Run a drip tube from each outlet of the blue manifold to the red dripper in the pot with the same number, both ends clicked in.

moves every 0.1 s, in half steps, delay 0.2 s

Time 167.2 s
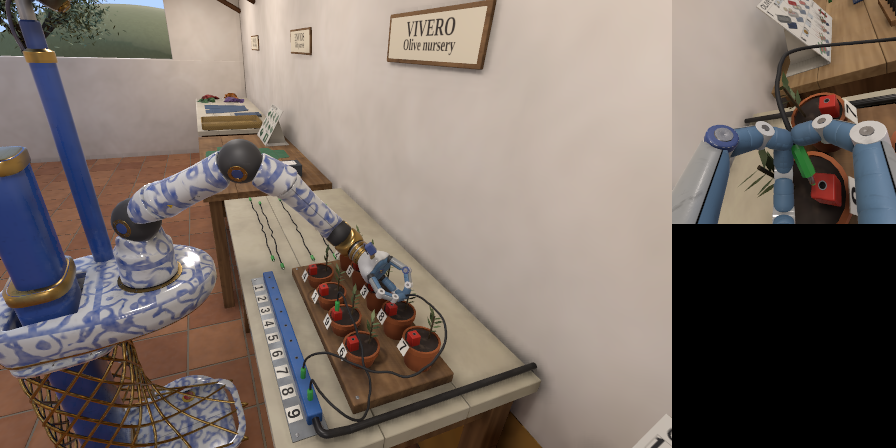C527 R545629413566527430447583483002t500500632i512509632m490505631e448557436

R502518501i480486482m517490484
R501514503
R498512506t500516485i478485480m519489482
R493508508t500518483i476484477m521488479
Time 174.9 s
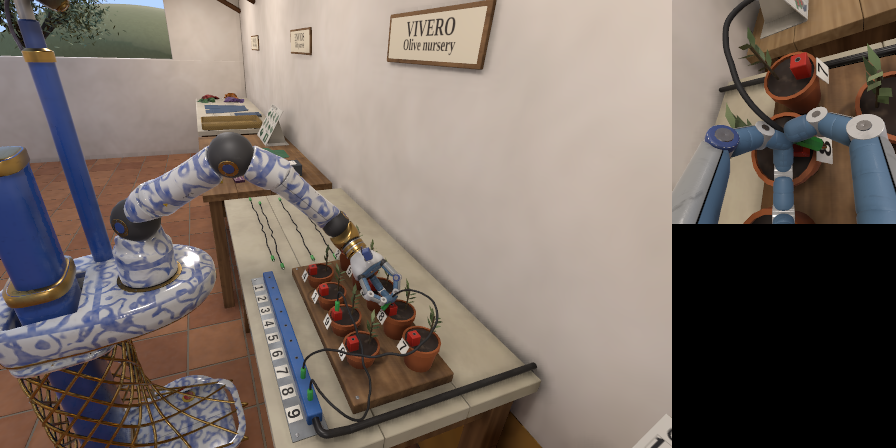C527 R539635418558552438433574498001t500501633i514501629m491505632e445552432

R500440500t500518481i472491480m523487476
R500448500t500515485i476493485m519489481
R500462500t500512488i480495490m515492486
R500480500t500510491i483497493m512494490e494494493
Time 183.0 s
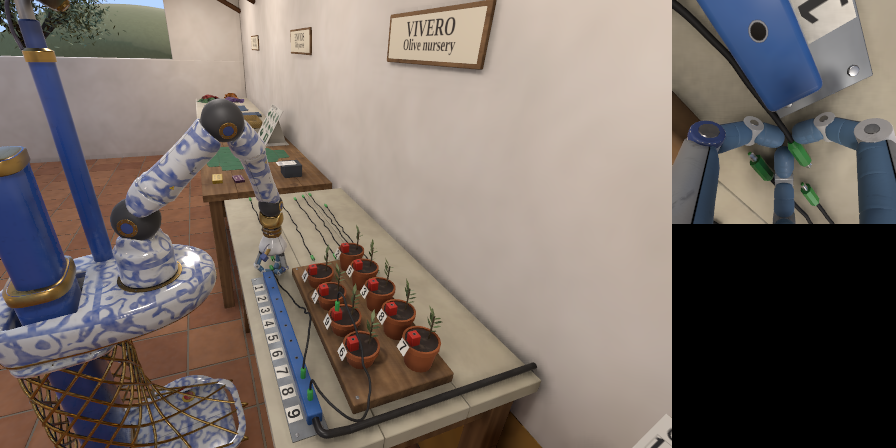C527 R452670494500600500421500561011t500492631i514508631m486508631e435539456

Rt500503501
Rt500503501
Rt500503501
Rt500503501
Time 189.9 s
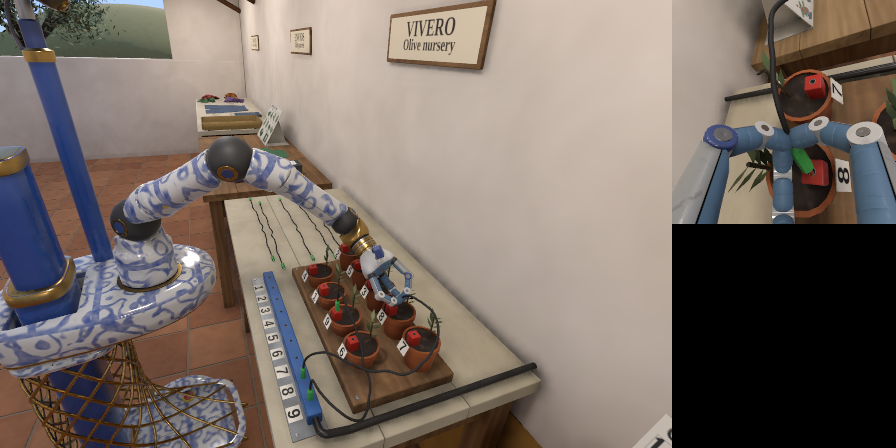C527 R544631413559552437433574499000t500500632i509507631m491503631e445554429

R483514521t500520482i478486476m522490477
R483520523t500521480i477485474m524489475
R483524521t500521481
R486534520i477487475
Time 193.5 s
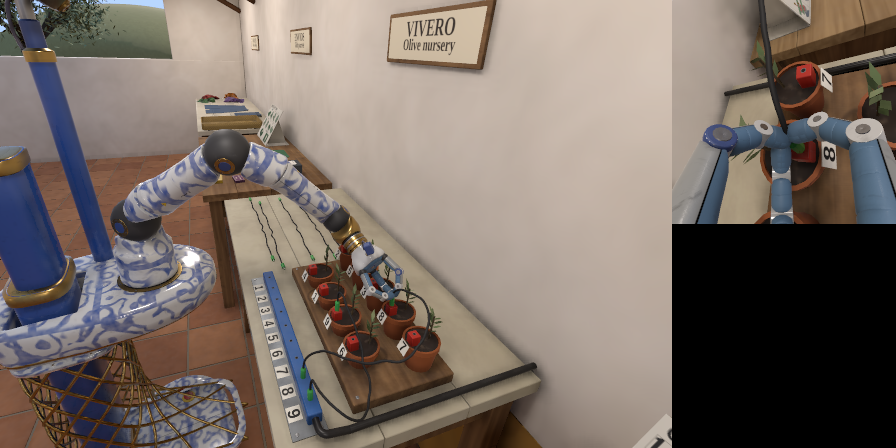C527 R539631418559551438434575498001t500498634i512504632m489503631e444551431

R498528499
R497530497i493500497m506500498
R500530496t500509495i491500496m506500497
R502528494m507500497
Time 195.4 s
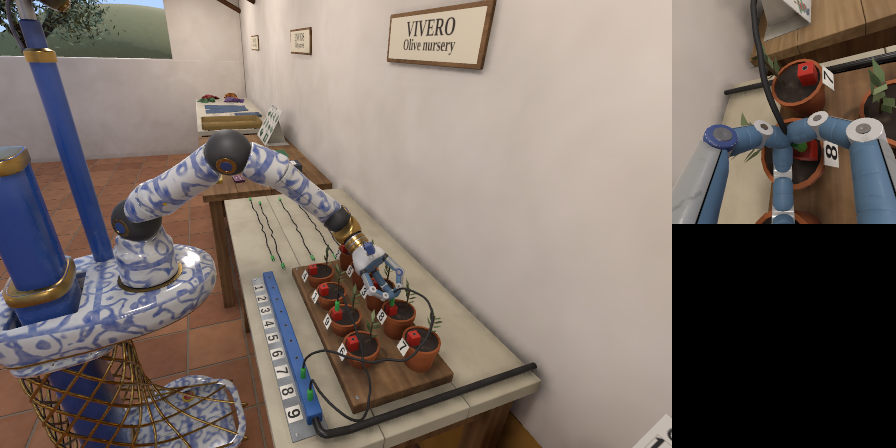C527 R540632418559552438433574498000t500499634i512504632m491504632e444551432

R498498499t500514487i481492486m516492486
Rt500515487
Rt500515486i480491485m517491485
R496498499i480491484m517491484
Rt500516485i479490483m518491483
Rm519490483
Ri478490482m519490482
Rt500517484i478489481
R498496499i477489481m520489481
Rt500517483i477489480m521489480
Ri476488479m521489479
Rt500515485i479489482m519490482
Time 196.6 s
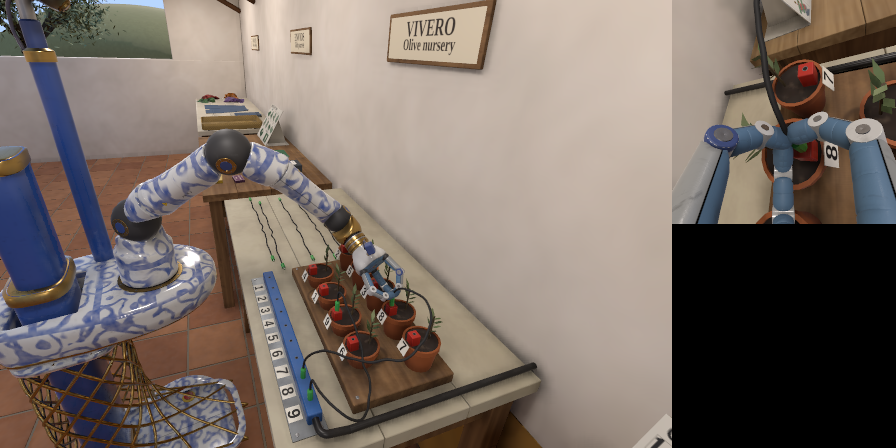C527 R540631418559552438433574498000t500500633i511505632m491505632e444551432

Rt500513488i482491486m516491486
Rt500511490i485492489m513493489
Rt500509492i488494492m510495492
Rt500506495i491496495m507497495
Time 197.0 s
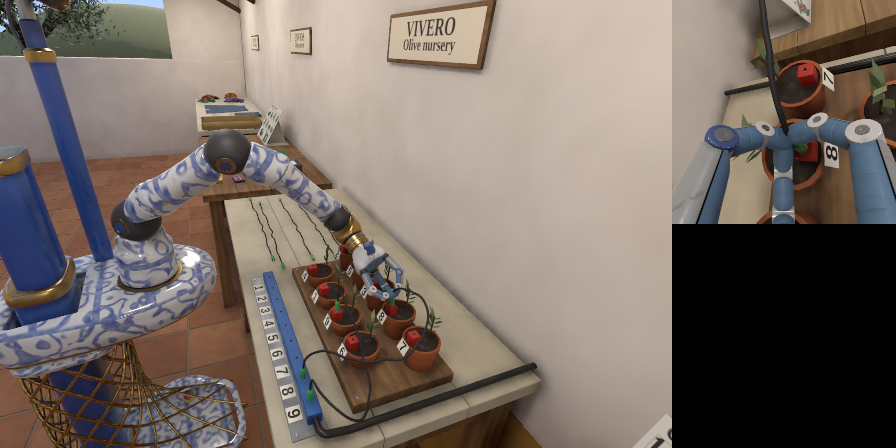C527 R540631418559552438433574498000t500500633i511505632m491504632e443551432

Rt500503497i495498498m503499498
R497502501
R498514499t500504496i494498497m504499497e505510493
R498522499t500505495i493498496m505498497
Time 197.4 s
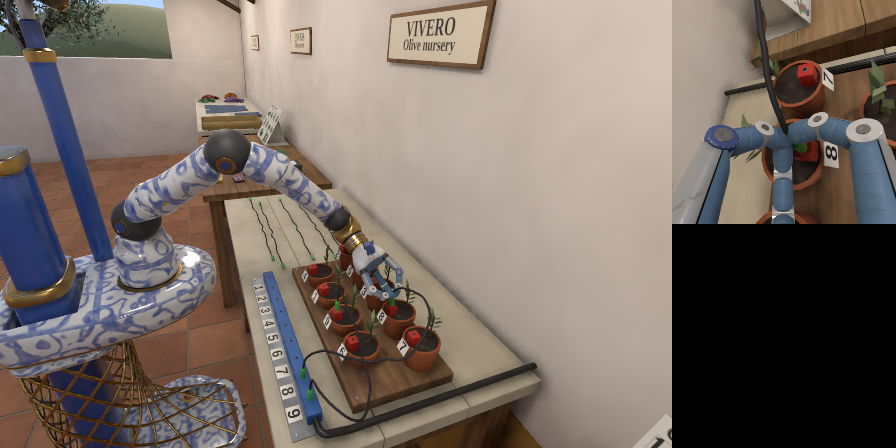C527 R539631418559551438433574498001t500499634i512505633m490505632e444551432

R498526499t500507495i492498496m506498497
R498530499i491499496m506498497
R496532499t500510494i490499495m507498496
R497534497i488500495m507498495
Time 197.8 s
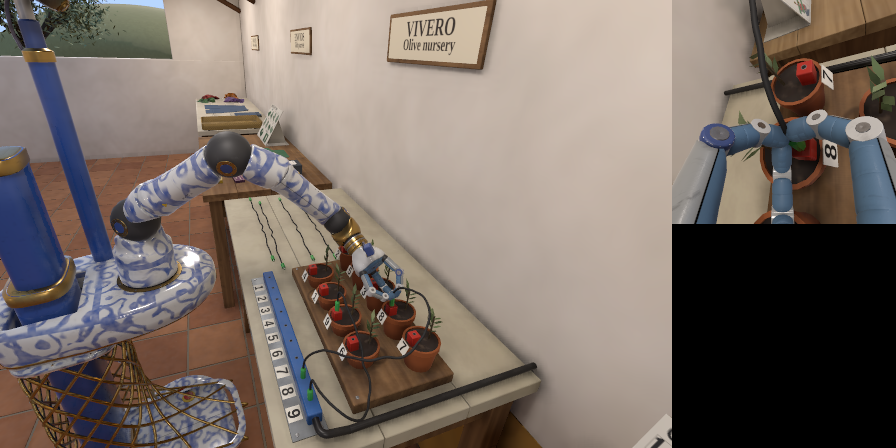C527 R539633418559551437434575498003t500496634i513502632m490503631e445552431

R500532496
R501530496t500513492i487501494m509499494
hold
R499530497t500514491i485500493m510498493
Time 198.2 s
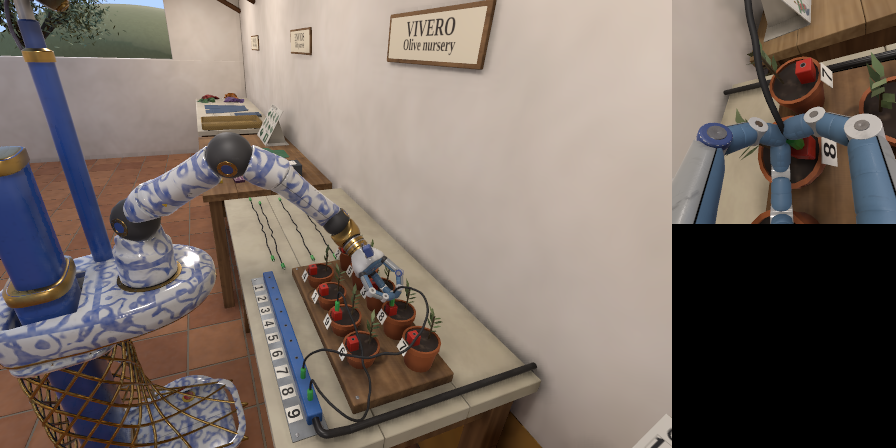C527 R539633418559550437434575498004t500495634i514499631m491502631e445553431

hold
Rt500515490i484500492m511497492
hold
Rt500516490i483499491m512496491
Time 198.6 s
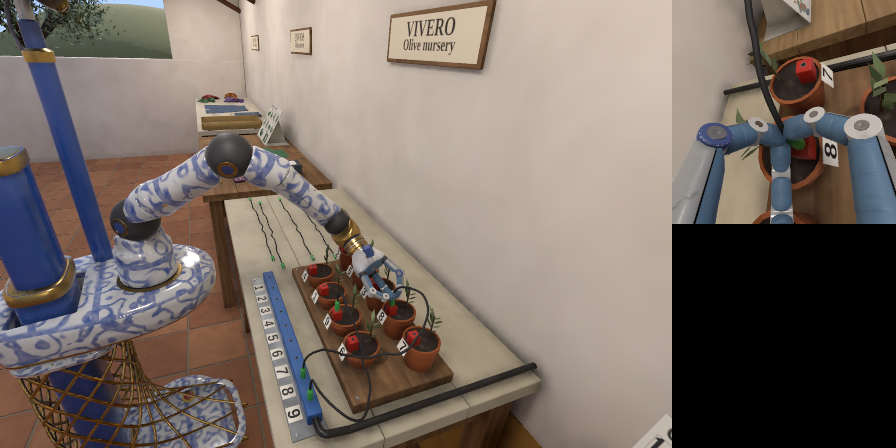C527 R539633418559550437434575498003t500495634i514499631m491502631e445553431

R499520497
R499500497t500517489i482498490m513496490
R499490497i481498489m514495489
R496492499t500516488i482496489
Ri483494488m515492487
Rt500514487i483493487
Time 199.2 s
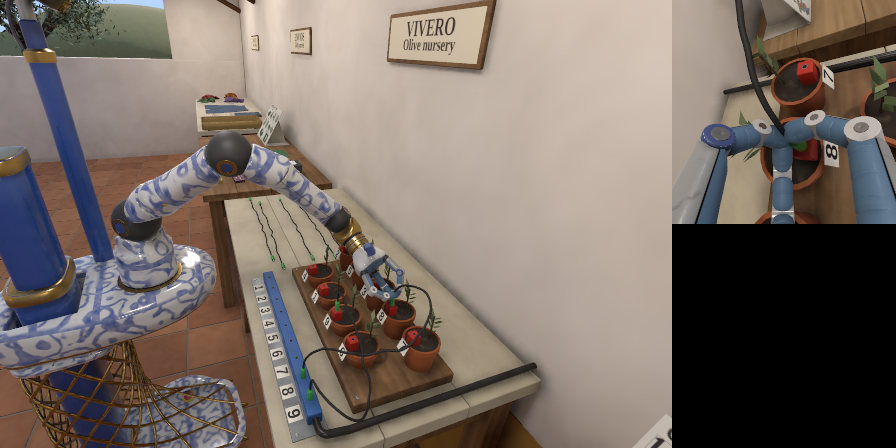C527 R540632418559552438433574498000t500499633i511503631m491505632e444551432

Rt500515487i482493487m516491486
Ri482493486m517491485
R496498499t500515486i481492485m517490484
Rt500516485m518490483
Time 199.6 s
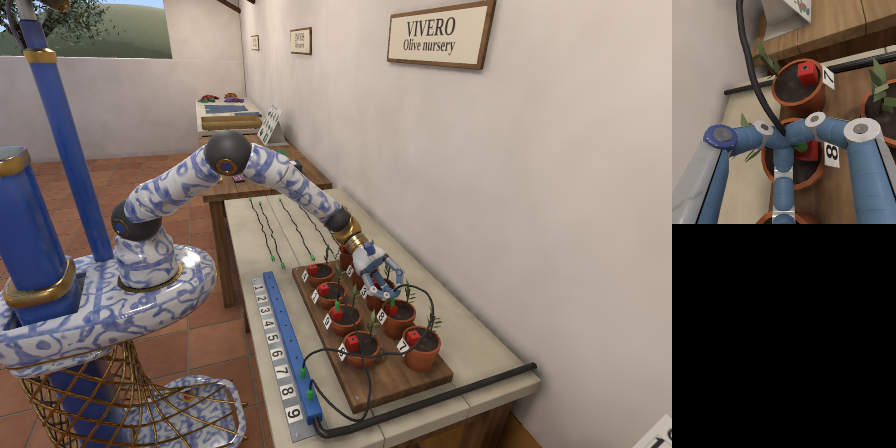C527 R540632418559551438433574498000t500500633i510503631m491505632e444551432

Ri480491484
Ri480491483m519489482
Rt500517484i479491482m519489481
Rm520489481
Rt500517483i478490481m520488480
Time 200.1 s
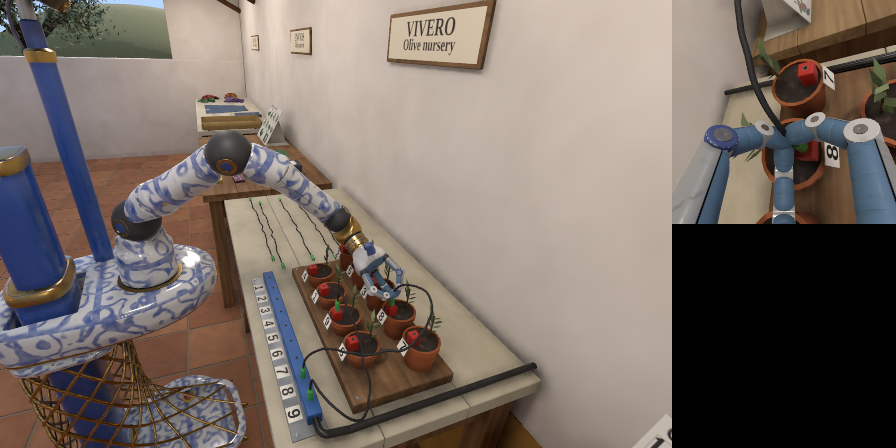C527 R540632418559551438433574498000t500500633i510503631m491505632e444551432

Rt500518482i478490480m521488479
R496498499i477490479m521488478
R496496499i477489479m522487478
Rt500519481i476489478m522487477
Ri476488477m523487476
Rt500519480
Ri475488476m523486475
Rt500520479i475488475m524486474
R494500500
R494508500
R496510500t500517482i477489478m522487477
R496504500t500504491i487495489m511493488
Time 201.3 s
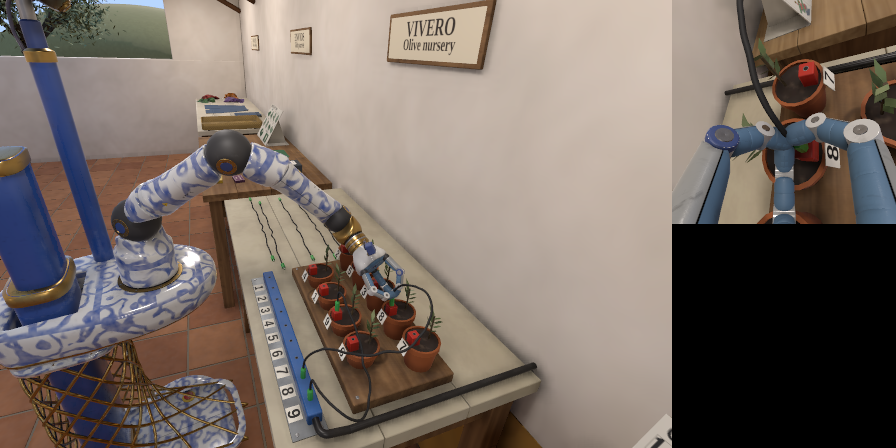C527 R540632418559551438433575498000t500501633i510504631m491505632e444551432

R496500500t500486499i503504499m496502498
R496498500t500479500i510509502m489507501
R492490505t500477502i511510504
R484484515t500486501i510508503m492507503e490486498
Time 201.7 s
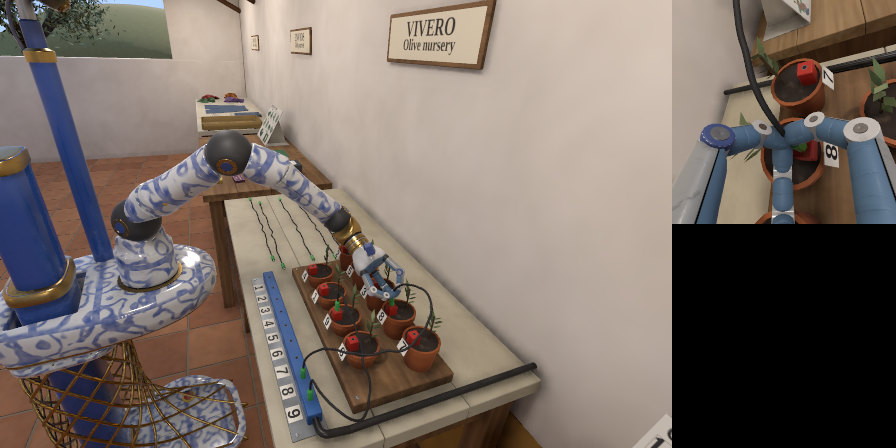C527 R540632418559552438433574499005t500493631i512504630m489504629e444551432

R479476522t500496500i504503501
R478466524i500501500
R474456529500502500500t500502500i498499499
R468442535501506503500
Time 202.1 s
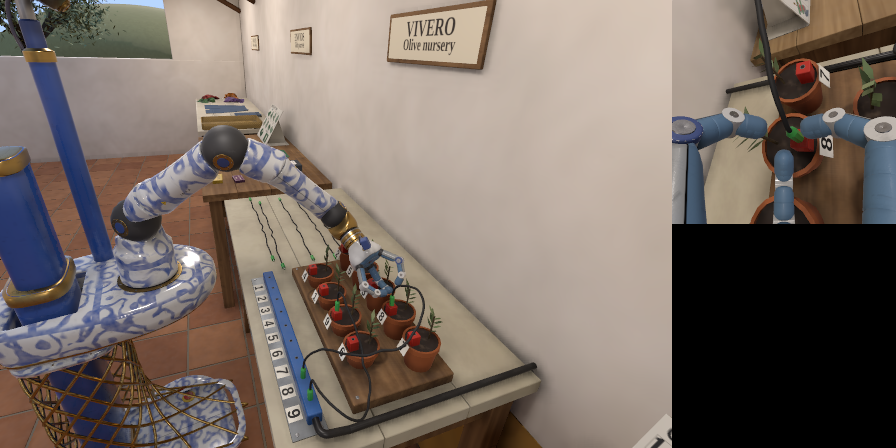C527 R536628421559551438433574498033t500476633i522513633m480512633e440546433

R456442548504514506500
R442460568506530511500e494488534
R430480583513546518500e516512542
R425492589523562524500e531528548
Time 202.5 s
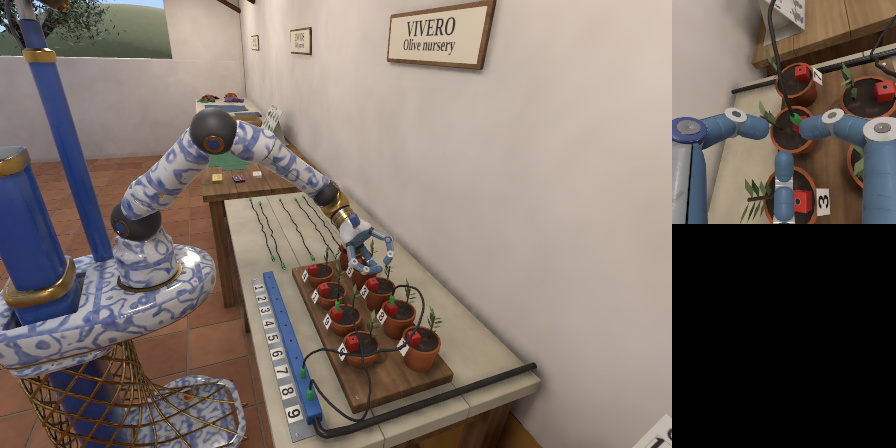C527 R527616431553554434432573505031t500477633i520512632m480512633e436540438

R423496590532574523500e538538547
R420500592539578521500e532538534
R419500589546578515500e520526516
R420498585548576508500e505506493
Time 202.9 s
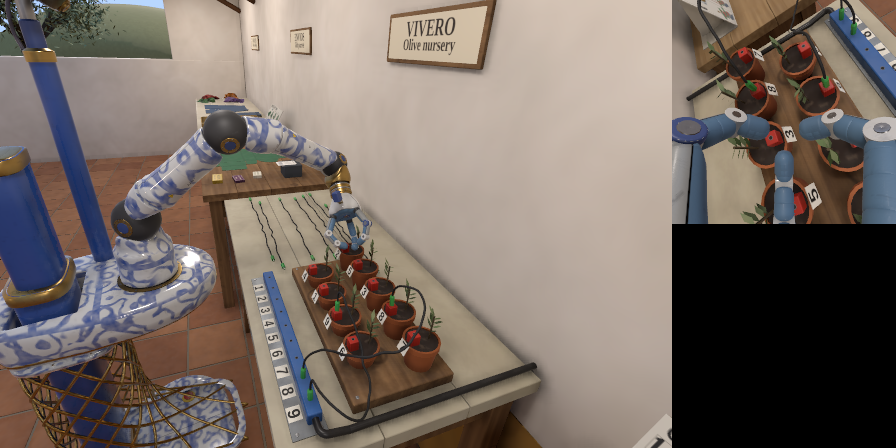C527 R509615450510573433435556551031t500477633i520512632m480512633e442546447

R419498585549574501500
R419498585546574496500
R416496586542574490500
R416496586534576483500
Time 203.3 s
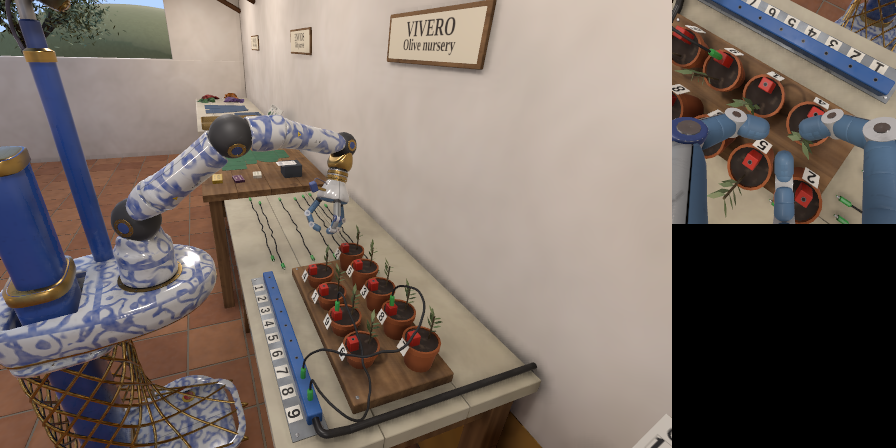C527 R491615470479592467475528593031t500477633i520512632m480512633e438542444

R413496587525576480500
R413496589514574475500
R414502591504574474500e410444534
R414510591498574478500
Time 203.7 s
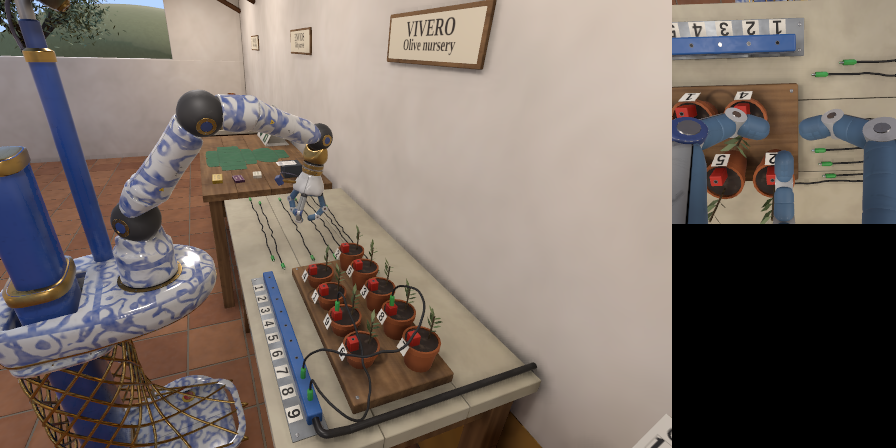C527 R472615491485599499532506595031t500477633i520512632m480512633e420527443

R424530582497572486500
R438558568498566495500
R456584549498556499500
R474606529500544500500
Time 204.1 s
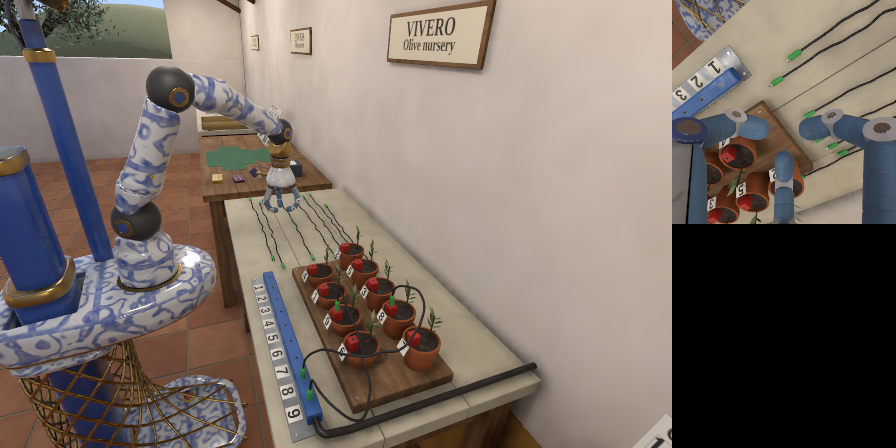C527 R455620510500600500577500564031t500477633i520512632m480512633e411523454

R487608512501530498500
R495596502501516498500
R498576499502506501500
R501550498502502501500e530522511
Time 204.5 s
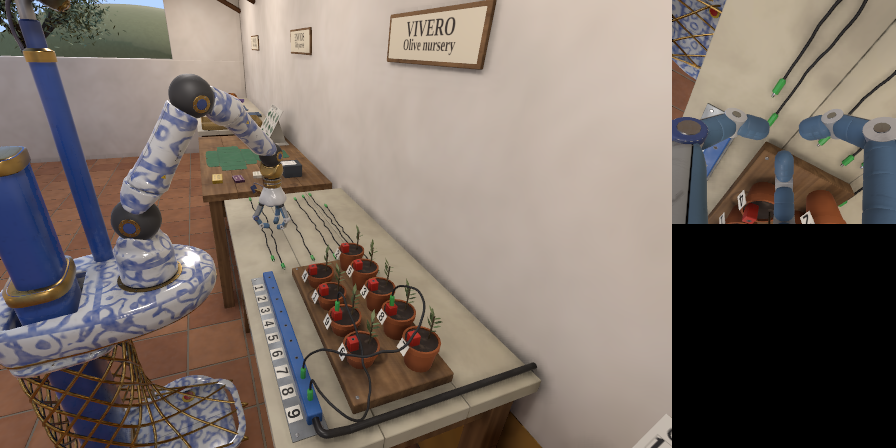C527 R450642516500600499592500538031t500477633i520512632m480512633e421529463

R501528498e518514505
R500512500
R500502500
hold
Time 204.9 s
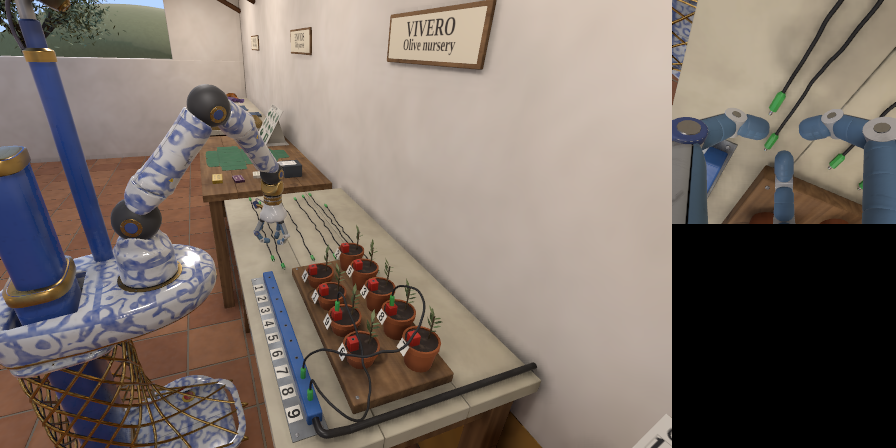C527 R450652516499600500593500537031t500477633i520512632m480512633e425533464

hold
hold
R497514503
R493530506
R492540510500502500500
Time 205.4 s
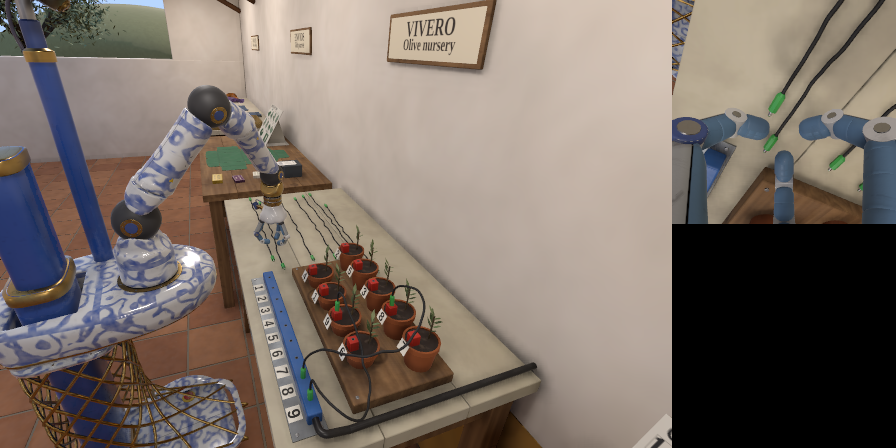C527 R449654516500600500593500537031t500477633i520512632m480512633e425533465

R492544510
R493544506
R497538501
R500530500
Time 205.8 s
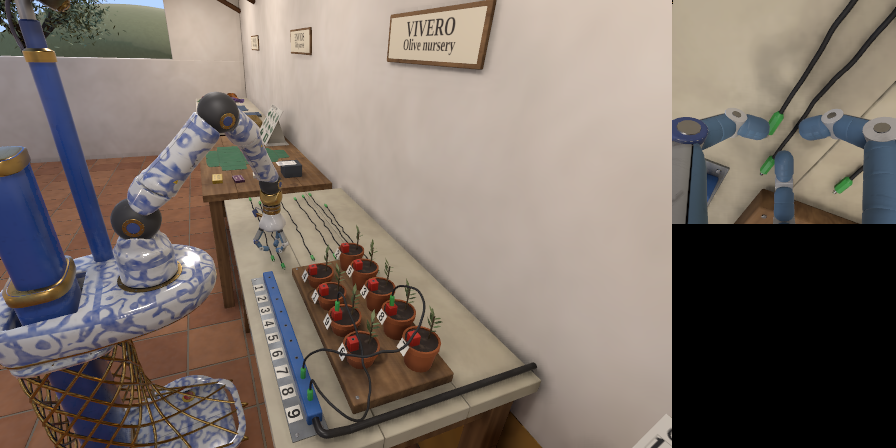C527 R448663518499600500593500536031t500477633i520512632m480512633e429538471

R498524499
R491512496499506497500
R484502496499512497500
R482498495500512500500
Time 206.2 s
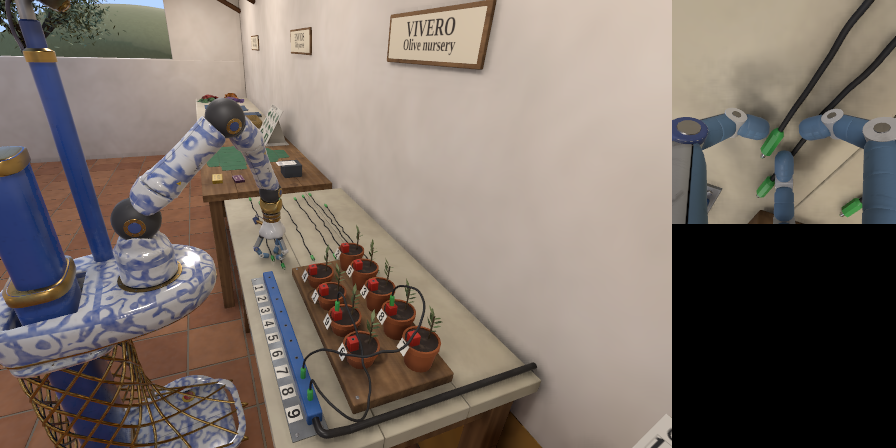C527 R447669517500600500594500534031t500477633i520512632m480512633e430540474

R484500496500512500500
hold
hold
hold
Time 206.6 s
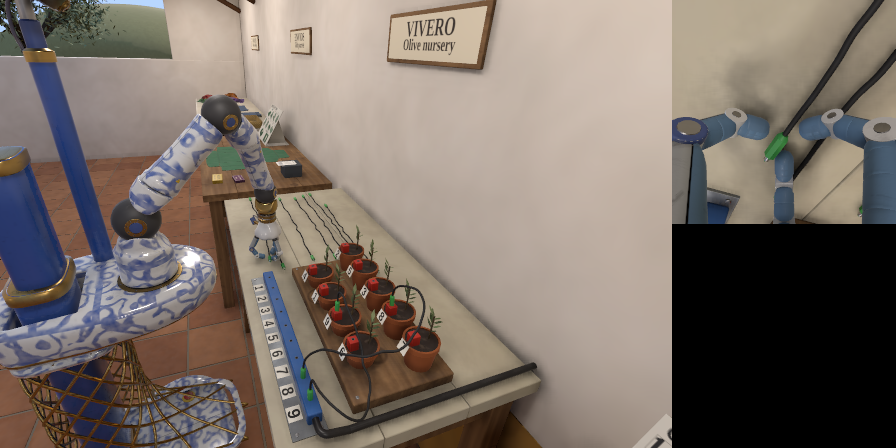C527 R444669517500600500596500526031t500477633i520512632m480512633e428539475

R498500499
hold
hold
hold
